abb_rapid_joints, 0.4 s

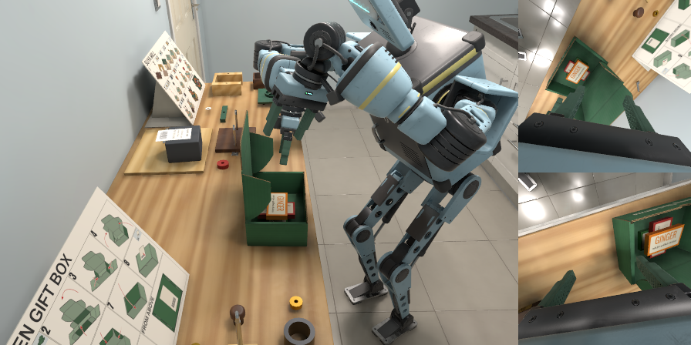R joints 125 21 -89 108 82 -81 114, 486 -2 95, 27 17 -95, 38 88 27, 110. L joints 135 38 -68 84 89 -103 -43, 589 226 307, 37 -12 -92, 93 2 37, 70. Torso joints 388. Base. Camera 921 943 729, -29 -78 -56, -93 38 -4
T_ROB_R: MoveAbsJ [125.5,20.8,-88.8,108.2,81.9,-81.1,113.6], vmax, fine, tool0;
T_ROB_R: g_MoveTo 109.9;
T_ROB_L: MoveAbsJ [134.6,38.0,-68.1,84.1,88.8,-103.0,-43.2], vmax, fine, tool0;
T_ROB_L: g_MoveTo 70.2;
Set_torso [388.5];
Set_base [0.0,0.0,0.0];

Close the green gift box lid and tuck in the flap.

T_ROB_L: MoveAbsJ [135.4,29.9,-68.1,79.5,88.0,-101.3,-56.6], vmax, fine, tool0;
